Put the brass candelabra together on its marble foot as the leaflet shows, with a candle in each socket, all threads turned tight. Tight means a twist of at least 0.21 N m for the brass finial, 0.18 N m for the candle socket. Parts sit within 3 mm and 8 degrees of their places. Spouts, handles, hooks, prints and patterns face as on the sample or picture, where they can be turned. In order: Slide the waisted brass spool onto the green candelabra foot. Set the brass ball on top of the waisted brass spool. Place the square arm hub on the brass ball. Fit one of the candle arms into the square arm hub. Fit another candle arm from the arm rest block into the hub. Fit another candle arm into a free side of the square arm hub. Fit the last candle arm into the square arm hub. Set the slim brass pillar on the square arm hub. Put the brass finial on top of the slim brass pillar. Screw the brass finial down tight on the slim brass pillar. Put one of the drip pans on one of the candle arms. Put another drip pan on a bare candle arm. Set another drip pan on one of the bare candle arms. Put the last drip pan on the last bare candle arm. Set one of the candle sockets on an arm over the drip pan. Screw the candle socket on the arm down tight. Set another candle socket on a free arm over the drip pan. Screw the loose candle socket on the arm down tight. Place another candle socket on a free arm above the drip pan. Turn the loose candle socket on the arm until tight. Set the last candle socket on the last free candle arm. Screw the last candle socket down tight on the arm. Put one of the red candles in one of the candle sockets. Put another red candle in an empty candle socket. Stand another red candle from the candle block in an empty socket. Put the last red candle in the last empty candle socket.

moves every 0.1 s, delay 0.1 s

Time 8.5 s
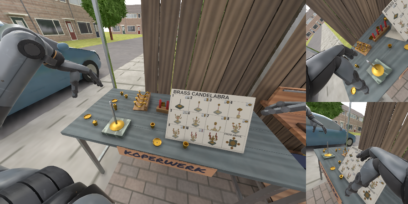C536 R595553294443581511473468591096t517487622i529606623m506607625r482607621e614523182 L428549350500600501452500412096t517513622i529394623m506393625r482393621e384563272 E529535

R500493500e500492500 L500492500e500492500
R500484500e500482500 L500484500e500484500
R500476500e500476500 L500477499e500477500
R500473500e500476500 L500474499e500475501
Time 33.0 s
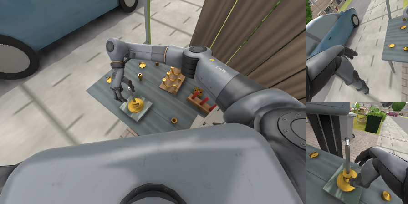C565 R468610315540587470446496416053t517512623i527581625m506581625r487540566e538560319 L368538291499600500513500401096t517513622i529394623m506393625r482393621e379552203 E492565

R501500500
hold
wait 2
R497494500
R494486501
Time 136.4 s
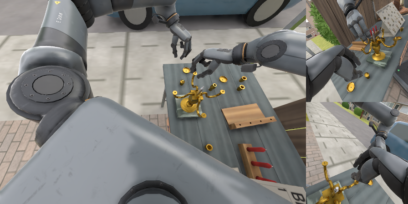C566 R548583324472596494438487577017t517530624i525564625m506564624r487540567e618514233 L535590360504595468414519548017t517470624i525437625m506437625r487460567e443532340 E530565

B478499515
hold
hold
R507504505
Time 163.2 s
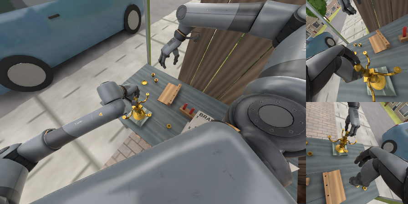C559 R526596374514599498403513477046t517515624i526578625m506578625r487540567e593524316 L474619329504600501471502404024t517472623i525432624m506433624r486457556e395584249 E477559

L500503500
L500501500
hold
hold
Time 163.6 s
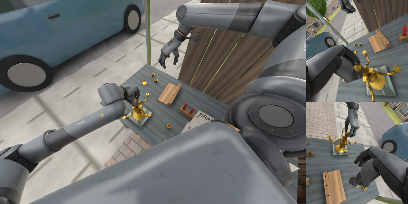C559 R526596374514599498403513477046t517515624i526578625m506578625r487540567e593524316 L474620329504600501471502404024t517473623i525432624m506433624r486457556e395584248 E477559

L499500500500517500500
L499500500500535500500
L498501500500544500500
L498501500500547500500
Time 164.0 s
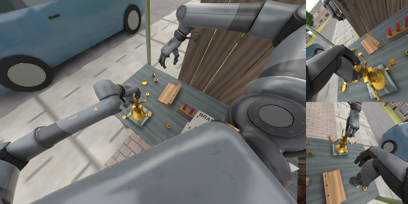C559 R526596374514599498403513477046t517515624i526578625m506578625r487540567e593524316 L474620329503600500442502419023t517472623i525432625m506433624r486457556e392579249 E477559

L498501500499549500500
L498501500499550500500
L498501501499552500500
L499501501499555500500
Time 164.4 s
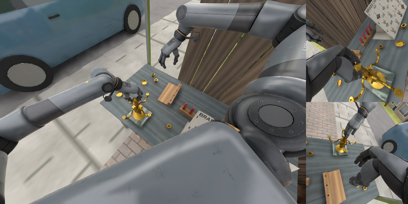C559 R525596374514599498403513477046t517515624i526578625m506578625r487540567e593524316 L473620330502600498403501478023t517472623i526431625m506433624r486457556e390566259 E477559

L499500500499557500500
L499500500499558500500
L499500500499555500500
L499500500499548501500
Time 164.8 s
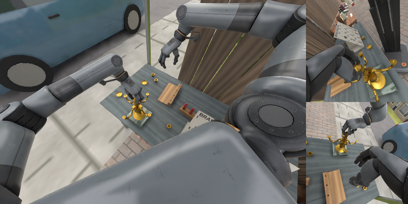C559 R525596374514599498403513477046t517515624i526578625m506578625r487540567e593524316 L474620330500600497418502557023t517471623i526431625m506432624r486457556e405564274 E477559

L499500500500535501500
L498500499500518500500
hold
hold
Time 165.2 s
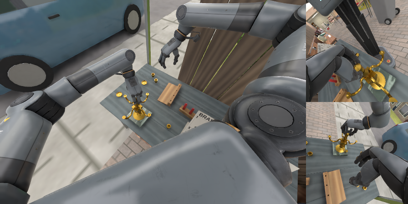C559 R525596374514599498403513477046t517515624i526578625m506578625r487540567e593524316 L474621330499600497449503586023t516472623i525432625m506432624r486457556e417562283 E477559

hold
L498500499500497501500t501495499i500504499m500503499
L498500499500493501500t500499500i500501500m500501500
L498500499501482500500t500501500i500499500m500499500
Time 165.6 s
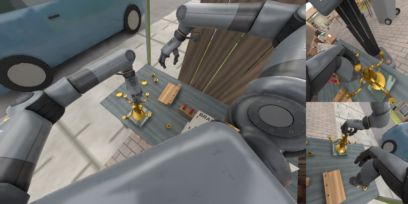C559 R525596374514599498403513477046t517515624i526578625m506578625r487540567e593524316 L474621330498600496447502585024t516472623i525432625m506432624r486457556e417562283 E477559

L499500498502468499500t501501500i500498500m500498500e470504482
L499501498502455499500t501502500i500497500m500498500
L500500498502446499500t500503500i500497500m500498500
L502500497503442500500t500502500
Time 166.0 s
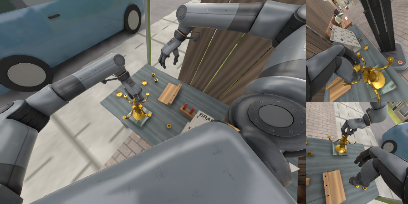C559 R526596374514599498403513477046t517515624i526578625m506578625r487540567e593524316 L474621330500600498412500548029t516474623i526429625m506429625r486457556e407564276 E477559

R501500499 L503499497502442500500i500500499
L503499497502444499500i500501500
R501500500 L503499498501447498500t500502500r500501503
L504498498501449498500r500501505
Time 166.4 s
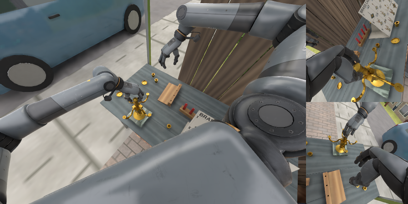C559 R526596374514599498403513477046t517515624i526578625m506578625r487540567e593524316 L474621329498600500405498468031t516476623i526428624m506428625r486457556e392566261 E477559

L504498499501450498500r500502506
R499500500 L503498499501448499500t501501500r500501506
L503498499501445499500t501501500r500501505
L504498500502445499500
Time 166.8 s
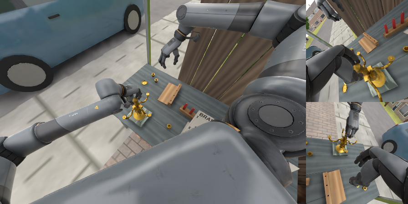C559 R526596374514599498403513477046t517515624i526578625m506578625r487540567e593524316 L474621329499600499452499412033t516477623i526429625m506428625r487459564e391575252 E477559

L504498500502451500500r500500502
L503498500501463500500
L501498500501481500500
hold
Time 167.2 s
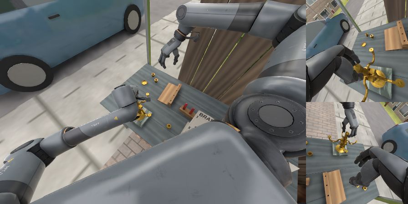C559 R525596374514599498403513477046t517515624i526578625m506578625r487540567e593524316 L475621329499600500513500401033t517478623i526429625m506428625r487460566e403589254 E477559

hold
hold
hold
L502500500
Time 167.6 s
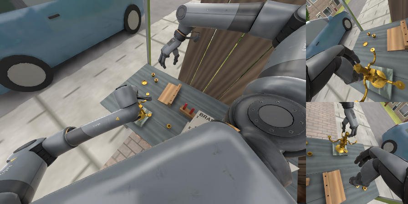C559 R526596374514599498403513477046t517515624i526578625m506578625r487540567e594524316 L475620329499600500514501401033t517478623i526429625m506428625r487460566e405590254 E477559

hold
hold
hold
Lt500496500i500505500m500505500
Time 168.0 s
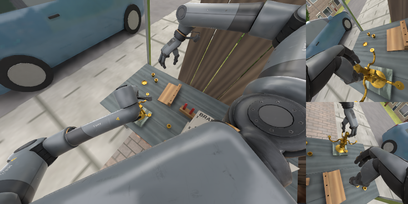C559 R525596374514599498403513477046t517515624i526578625m506578625r487540567e593524316 L475620329499600500514501401033t517478623i526429625m506428625r487460566e405590254 E477559

hold
Lt500496500i500505500m500502500
Lt500497500i500501500m500500499
Lt500497500i500499499
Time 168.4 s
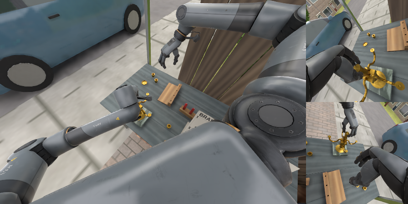C559 R525596374514599498403513477046t517515624i526578625m506578625r487540567e593524316 L475620329499600501514501401026t517474623i525433625m506430625r487460566e405590254 E477559

Lt500500501i500499500
Lt500499499i500504499m500503499
Lt500495498i499506499m500505499r500500497
L500500500500507500500
L500500499500522499500t500494499i500505499m500505499r500500497
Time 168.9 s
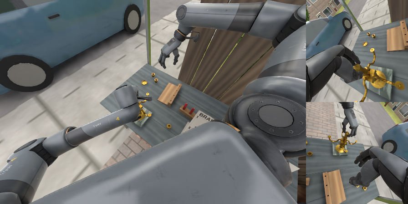C559 R525596374514599498403513477046t517515624i526578625m506578625r487540567e593524316 L475621329499600500513501401024t517472623i525433624m506431624r487459565e405590254 E477559

L499500499500536499500r500500497e472478491
L498500499500546500500t501493499r500500497
L498500499499551500500t501492498i500504499r500500497
L498501500499552499500m500505499r500500497
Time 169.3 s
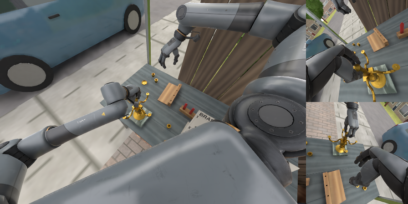C559 R525595374514599498403513477046t517515624i526578625m506578625r487540567e593524316 L475620329499600501458500409023t517472623i525434624m506431624r487459561e395581252 E477559

L498501500499551499500t500492498
L497501501499550499500r500499498
L497501501500549500500
L498501502500551500500
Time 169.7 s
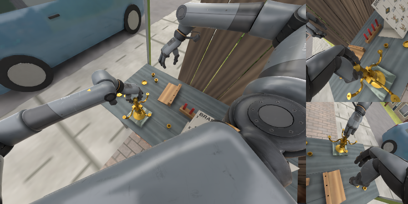C559 R525595374514599498403513477046t517515624i526578625m506578625r487540567e593524316 L474620329499600501407500462023t518472623i525434624m506432624r487459558e389565257 E477559

L499500502499554499500r500499499
L500500502499555499500
L501500502499554500500
L501500502499554500500
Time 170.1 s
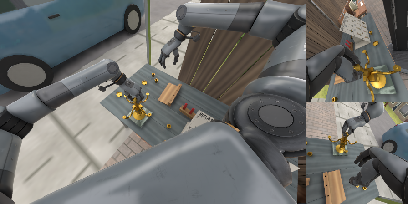C559 R526595374514599498404513477046t517515624i526578625m506578625r487540567e594524316 L474620329501600501408500538023t518472623i525434624m506432625r487458557e399562270 E477559

L502500502499553500500
L502500502500547501500
L502500501500538501500t498492498r500499499e531491519
R501500500 L502499500500522501500
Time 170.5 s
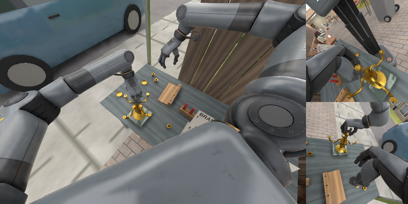C559 R525596374514599498404513477046t517515624i526578625m506578625r487540567e593524316 L474621330502600500455500589023t519472623i525434624m506432625r487458557e415561282 E477559

L503499500
L503500500500502501500
hold
hold
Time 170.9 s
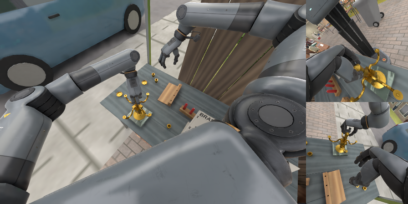C559 R526595374514599498404513477046t517515624i526578625m506578625r487540567e594524316 L474620330501600500467500595023t518472623i525434624m506432625r486457556e420559285 E477559

L503499500499498500500t498494499i500503500m500503499
L502499500500494500500t499498500i500501500m500501500
L502500500500482500500t500501500i500499500m500499500
L502500499500469500500t500501500i500499500m500499500
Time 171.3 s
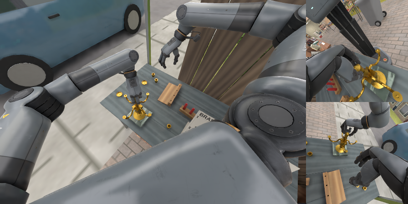C559 R526595374514599498403513477046t517515624i526578625m506578625r487540567e594524316 L474620330501600500461500592024t518473623i525433625m506431625r486457556e419559284 E477559

R500500500 L501500499500456501500t500502500i500498500m500498500e466506478
L500501499500447501500t500502500i500498500m500497500
L499501498500443500500
L499500498500442500500e460503463
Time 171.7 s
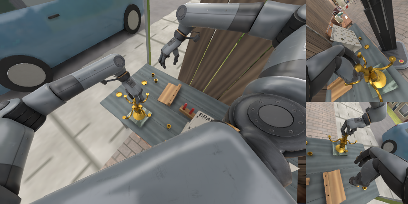C559 R526596374514599497403513477046t517515624i526578625m506578625r487540567e593524316 L474621330500600500412500547030t518476623i526431625m506429625r486457556e405562276 E477559

L500500498500445500500i500499500r500501502
L501500498500448499500t499501500i500499500r500502505
L502501498501450500500i500499500r500503506e483516468
L502500499501450500500t499502500i500499500r500502506
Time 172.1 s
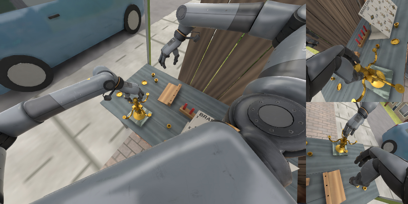C559 R526596374514599498403513477046t517515624i526578625m506578625r487540567e593524316 L474621329499600500405499470031t518477623i526429625m506428625r487458559e391563262 E477559

L502500499501449500500r500501505e501534476
L501500500501447500500r500500504
L501500501501444500500
L502499502501442501500
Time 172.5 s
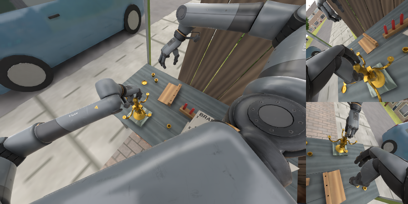C559 R526596374514599498403513477046t517515624i526578625m506578625r487540567e594524316 L474621329500600499452499412033t517478623i526429625m506428625r487460566e391576252 E477559

L502499501501445501500
L501499501501451501500e535522517
L500499501501463501500e526510517
L500499501501481501500
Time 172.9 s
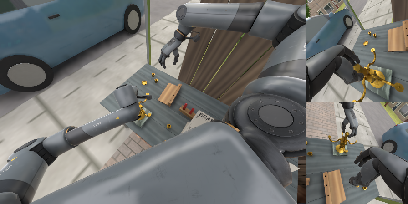C559 R525596374514599498403513477046t517515624i526578625m506578625r487540567e593524316 L475621329501600500525500403033t517478623i526429625m506428625r487460566e404589255 E477559

hold
hold
L499500499
Lt500495500i499506500m500505500
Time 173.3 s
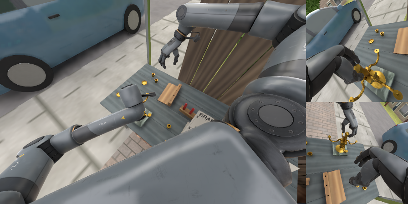C559 R526596374514599498403513477046t517515624i526578625m506578625r487540567e593524316 L475621329500600501534500406033t517478623i526429625m506428625r487460566e408591257 E477559

hold
Li499506500m500505500
Lt500496500i500501499m500500499
Lt500499500i500503499m500502499
Lt500495499i500504499m500504499r500500499
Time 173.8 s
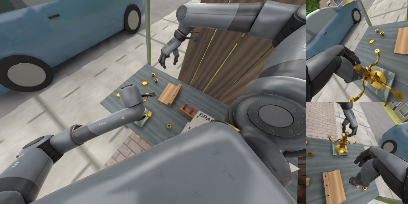C559 R526596374514599498403513477046t517515624i526578625m506578625r487540567e593524316 L475621329500600500534500406025t517474624i525433625m506431625r487460566e408591257 E477559

Lt500491498i499507499m500506499r500500497
Lm500506498
L500500499500507500500t501491498i499507499m500506498r500500497
L500500499500522500500r500500497
L499501498499536500500
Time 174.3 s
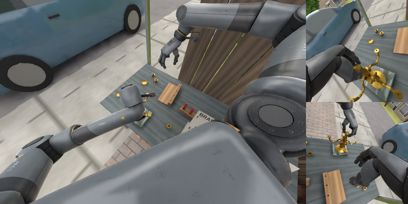C559 R526596374514599498403513477046t517515624i526578625m506578625r487540567e593524316 L475621329500600500531500405023t517473623i525434625m506433625r487460563e407590257 E477559

L499501498499546500500r500500497e465473488
L499501498500552500500
L498501498500554499500t500491498r500499497
L498501499500553499500
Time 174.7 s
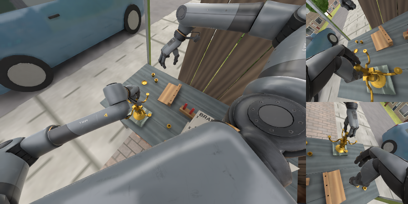C559 R526596374514599498403513477046t517515624i526578625m506578625r487540567e593524316 L475621329499600500468500405023t517473623i525434625m506433625r487460560e394580253 E477559

L498502499499551499500
L497502500499550500500r500499499
L497502500499549500500
L498501501499549500500
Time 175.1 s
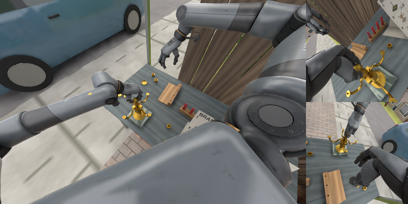C559 R526596374514599498403513477046t517515624i526578625m506578625r487540567e593524316 L474621329499600501411500454023t517473623i525434625m506433625r487459558e389563258 E477559

L499501501499551500500
L499501501499554499500
L499501501499555499500
L500501502500555500500
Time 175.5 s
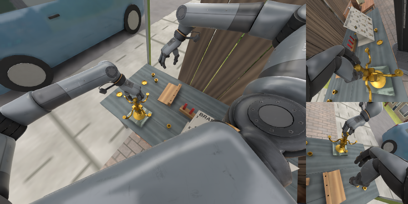C559 R526596374514599498403513477046t517515624i526578625m506578625r487540567e593524316 L474621329500600501404500527023t517473623i525434625m506433624r487458557e398561270 E477559

L501500502500555501500
L501500501500554501500e543490528
L501500501499548501500
L501500501499539501500e531488517
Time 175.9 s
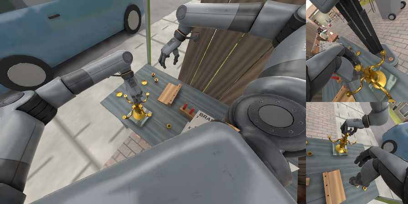C559 R526596374514599498404513477046t517515624i526578625m506578625r487540567e593524316 L474621330501600501452500588023t518473623i525434625m506433624r487458557e415559283 E477559

L501500501500524501500
hold
hold
hold
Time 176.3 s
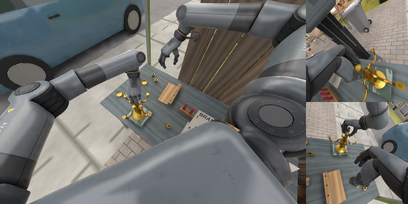C559 R525596374514599498403513477046t517515624i526578625m506578625r487540567e593524316 L474621330501600500488500599023t518473623i525434625m506433624r487458557e423556287 E477559

L501500500500498500500t499493498i500505498m500503499r500499499
L501500500500494500500t500498500i500502500m500501500r500499500
L501500500500483500500t500501500i500499500m500499500r500501500
L501500500500471500500t500501500i500499500m500499500r500501501
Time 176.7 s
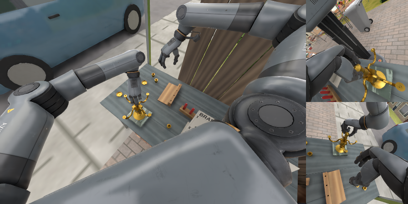C559 R526596374514599498403513477046t517515624i526578625m506578625r487540567e593524316 L474621330501600500484500599024t517473623i525434625m506433625r486457557e422556287 E477559

L500501499500458500500t500502500i500498500m500498500e469503485
L499500499500449500500t500502500i500498500m500497500
L499500498500445500500t500504500i500496500m500496500
L499500498500444500500m500498500
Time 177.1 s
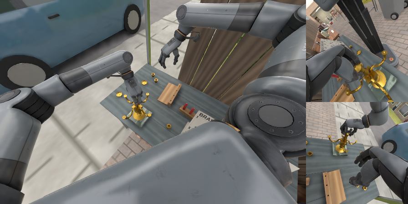C559 R526596374514599498403513477046t517515624i526578625m506578625r487540567e593524316 L474621330500600500433500574029t517476624i525431626m506430625r487458557e410558280 E477559

L499500498500444500500t500501500i500496500r500501502e459498465
L500500498501445500500i500499499r500501505
L500501498501448499500r500501505
L501501498500451499500r500501506e480508471
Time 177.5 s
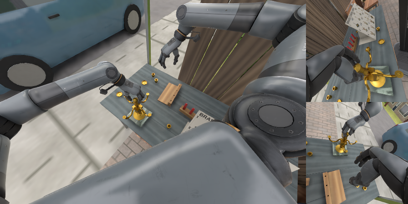C559 R526596374514599498403513477046t517515624i526578625m506578625r487540567e593524316 L474621330499600500400499501034t517478624i526427625m506428625r487459560e394557267 E477559

L502500499500452499500t499500500e488521473
L502499499501453499500r500500503
L501499499501451500500
L502500500501447501500r500500501
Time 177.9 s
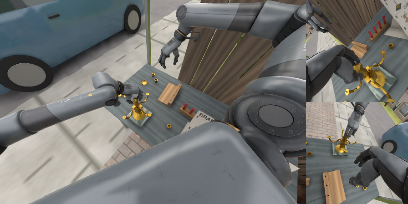C559 R526596374514599498403513477046t517515624i526578625m506578625r487540567e593524316 L474621329500600499423499436034t517478624i526428625m506428625r487460565e388564256 E477559

L502500501501444501500
L501499501501444501500
L500499501501449501500
L500500501501457501500e531518518
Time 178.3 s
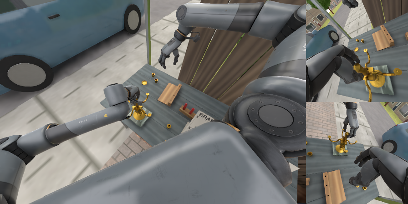C559 R526596374514599498403513477046t517515624i526578625m506578625r487540567e593524316 L474621329501600499492499400034t517478624i526428625m506428625r487460566e397581255 E477559

L500500501501472502500
Li500501500
L500499500500498501500
hold
